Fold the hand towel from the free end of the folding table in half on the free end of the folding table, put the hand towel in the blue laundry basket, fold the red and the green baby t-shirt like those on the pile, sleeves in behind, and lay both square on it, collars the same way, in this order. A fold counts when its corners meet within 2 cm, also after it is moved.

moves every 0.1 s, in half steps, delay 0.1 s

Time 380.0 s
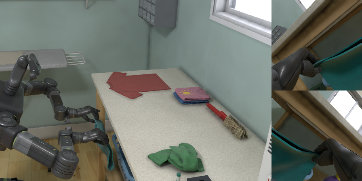C523 R466745633570568521565427519003t517534626i524553626m504552627r487549623l472549609e429717541 L448745693570568521435573481003t515467625i522448626m504451625r487453622l472412610e361718747

hold
hold
hold
hold
hold
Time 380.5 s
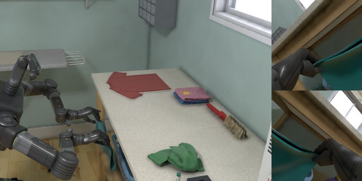C523 R466745633571567521564426519003t517534626i524553626m504552627r487549623l472549609e429717541 L448745693571567521436574481003t515467625i522447626m504451625r487453622l472412610e361718747

hold
hold
hold
hold
hold
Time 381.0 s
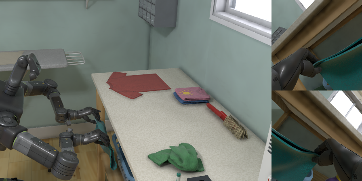C523 R466745633571567521564426519003t517534626i524553626m504552627r487549623l472549609e429717541 L448745693571567521436574481003t515467625i522447626m504451625r487453622l472412610e361718747

hold
hold
hold
hold
hold
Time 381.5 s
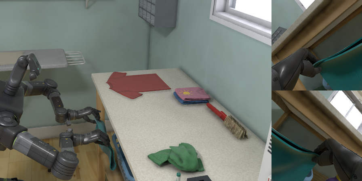C523 R466745633571567521564426519003t517534626i524553626m504552627r487549623l472549609e429717541 L448745693571567521436574481003t515467625i522447626m504451625r487453622l472412610e361718747

hold
hold
hold
hold
hold
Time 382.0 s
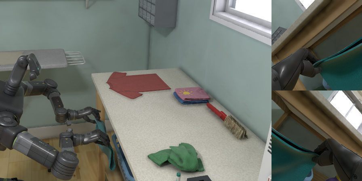C523 R466745633571567521564426518003t517534626i524553626m504552627r487549623l472549609e429717541 L448745693571567521436574481003t515467625i522447626m504451625r487453622l472412610e361718747

hold
hold
hold
hold
hold
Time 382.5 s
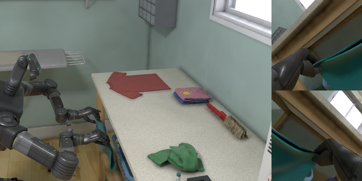C523 R466745633571567521564426519003t517534626i524553626m504552627r487549623l472549609e429717541 L448745693571567521436574481003t515467625i522447626m504451625r487453622l472412610e361718747

hold
hold
hold
hold
hold
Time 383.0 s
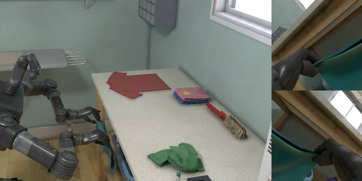C523 R466745633571567521564426519003t517534626i524553626m504552627r487549623l472549609e429717541 L448745693571567521436574481003t515467625i522447626m504451625r487453622l472412610e361718747

L499498499e493514499
Le482538496
Le472556492
R499498499499500499500 Le469560489
Le467558485
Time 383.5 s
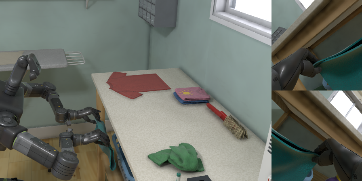C523 R466746633571567521565426519003t517534626i524553626m504552627r487549623l472549609e429717541 L448746693571567521436574481003t515467625i522447626m504451625r487453622l472412610e358724747

Le469560481
Le469560478
Le469560472
R500496500 Le467560468
Le469560464
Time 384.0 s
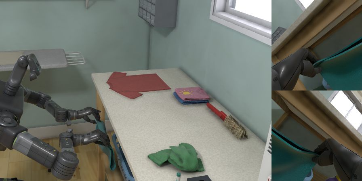C523 R466745633571567521564426519003t517534626i524553626m504553627r487549623l472549609e429717541 L448745693571567521436574481003t515467625i522447626m504451625r487453622l472412610e350739741

Le470560459
Le470558454
Le478542462
hold
hold
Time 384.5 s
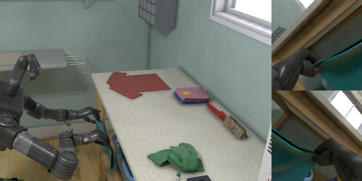C523 R466745633571567521564426519003t517534626i524553626m504553627r487549623l472549609e430717541 L448745693571567521436574481003t515467625i522447626m504451625r487453622l472412610e342754731

hold
hold
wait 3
Re491520494
Re479546490
Re467562488
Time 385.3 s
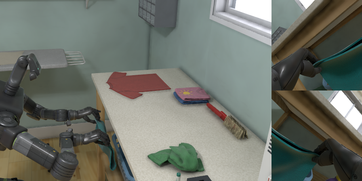C523 R466745633571567521564426519003t517534626i524553626m504553627r487549623l472549609e428721540 L448746693571567521436574481003t515467625i522447626m504451625r487453622l472412610e342754731

Re465564490
Re462564493
R497498500e460566498
Re459564502
Re456562505
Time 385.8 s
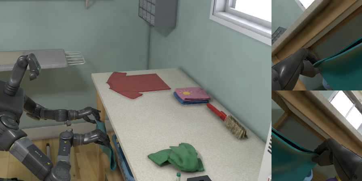C523 R466745633571567521564426519003t517534626i524553626m504553627r487549623l472549609e418737538 L448746693571567521436574481003t515467625i522447626m504451625r487453622l472412610e342754731

Re453562510
Re451562513
Re448562519
Re455548517
hold
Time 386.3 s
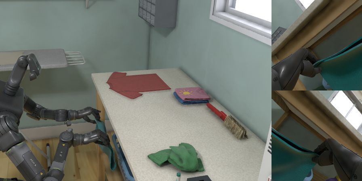C523 R466745633571567521564426519003t517534626i524553626m504553627r487549623l472549609e408750541 L448746693571567521436574481003t515467625i522447626m504451625r487453622l472412610e342754731

hold
hold
hold
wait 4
R510502501503500497500 L509502503500500497500
R520508505503500494500 L517506505501500493500
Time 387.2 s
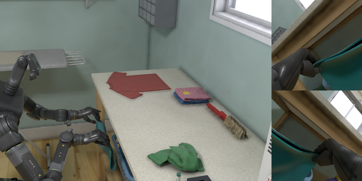C523 R467745633572566521564425518003t517534626i524553626m504553627r487549623l472549609e405753542 L449746693572566521436575481003t515467625i522447626m504451625r487453622l472412610e342754730

R524512507503500491500 L523510508503500491500
R524510507503500491500 L524510507503500491500
R523510505503500491500 L523510505501500493500
R521510504503500491500 L520508505501500493500
R513506504 L513504504
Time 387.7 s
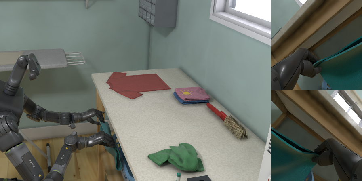C523 R474749635576561523558420517003t517535626i524553626m504553627r487549623l472549609e404754543 L455749695576561522441579483003t515467625i522447626m504451625r487453622l472412610e343755728

R504500501 L504500501500500497500
hold
hold
hold
hold
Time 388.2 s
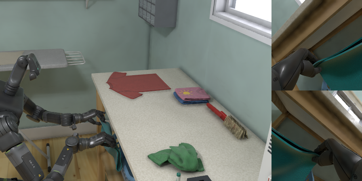C523 R474749635577560523558420517003t517535626i524553627m504553627r487550623l472549609e404755544 L456749695577560522442580483003t515467625i522447626m504451625r487453622l472412610e343756728

hold
hold
hold
hold
B503500500
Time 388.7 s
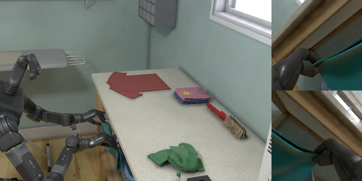C523 R474749635577560523558420517003t517535626i524553627m504553627r487550623l472549609e404755544 L456749695577560522442580483003t515467625i522447626m504451625r487453622l472412610e343756728

B511499500
B523498500
B536497500
B546496501
B552496501
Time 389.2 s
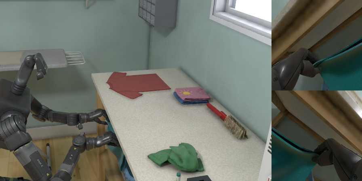C523 R486749637577560523558420517003t517535626i524553627m504553627r487550623l472549609e413755546 L468749698577560522442580483003t515467625i522447626m504451625r487452622l472412610e352756730

B554496500
B553496500
B548496501
B541497501
B531498500
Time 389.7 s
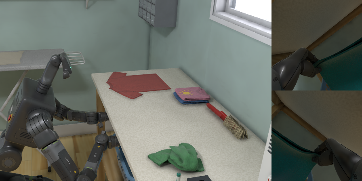C523 R516749644576560523558420517003t517535626i524553627m504553627r487550623l472549609e445754553 L498749705576560523442580482003t515467625i522447626m504451625r487452622l472412610e384756737

B518498500
hold
hold
hold
hold
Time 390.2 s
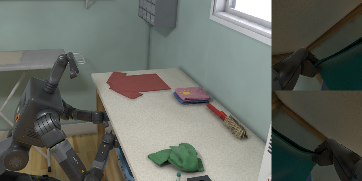C523 R519748645577560523557420517003t517535626i524553627m504553627r487550623l472549609e450754553 L501748705577560523443580483003t515467625i522447626m504451625r487452622l472412610e388756738

hold
hold
hold
hold
hold
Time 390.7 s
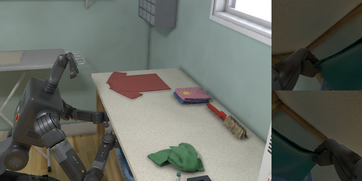C523 R520749645577560523558420517003t517535626i524553627m504553627r487550623l472549609e450754554 L502749705576560523442580482003t515467625i522447626m504451625r487452622l472412610e388756737

hold
hold
hold
hold
hold
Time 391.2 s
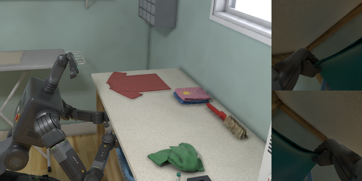C523 R520749645577560523558420517003t517535626i524553627m504553627r487550623l472549609e450755554 L502749705576560523442580482003t515467625i522447626m504451625r487452622l472412610e388756737

hold
hold
hold
hold
hold
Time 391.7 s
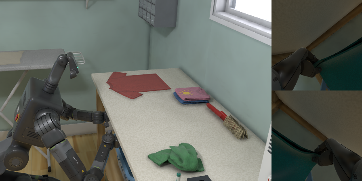C523 R520749645577560523558420517003t517535626i524553627m504553627r487550623l472549609e450755554 L502749705576560523442580482003t515467625i522447626m504451625r487452622l472412610e388756737

hold
hold
hold
hold
hold
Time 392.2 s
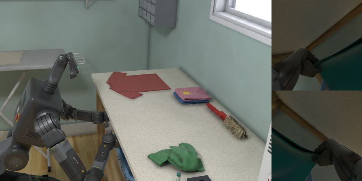C523 R520749645577560523558420517003t517535626i524553627m504553627r487550623l472549609e450754554 L502749705576560523442580482003t515467625i522447626m504451625r487452622l472412610e388756737

hold
hold
hold
hold
hold
